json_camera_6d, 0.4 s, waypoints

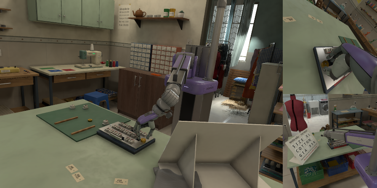R 10 209 964, -8 96 28, -99 -6 -9, 27, tips 16 27 121, 24 69 123, 5 69 122, -8 29 67, -17 31 58. Base. Camera 518, 8 -96 -27
{"arm": {"position": [0.010, 0.209, 0.964], "rotation": [0.068, 0.283, -0.957, -0.994, -0.060, -0.088], "gripper": 0.027, "thumb": [0.016, 0.027, 0.121], "index": [0.024, 0.069, 0.123], "middle": [0.005, 0.069, 0.122], "ring": [-0.008, 0.029, 0.067], "little": [-0.017, 0.031, 0.058]}, "base": [0.000, 0.000, 0.000]}

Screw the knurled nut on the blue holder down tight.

{"arm": {"position": [0.009, 0.207, 0.964], "rotation": [0.418, 0.281, -0.864, -0.905, 0.040, -0.425], "gripper": 0.030, "thumb": [0.016, 0.025, 0.122], "index": [0.024, 0.070, 0.123], "middle": [0.006, 0.069, 0.122], "ring": [-0.009, 0.030, 0.075], "little": [-0.017, 0.032, 0.065]}, "base": [0.000, 0.000, 0.000]}
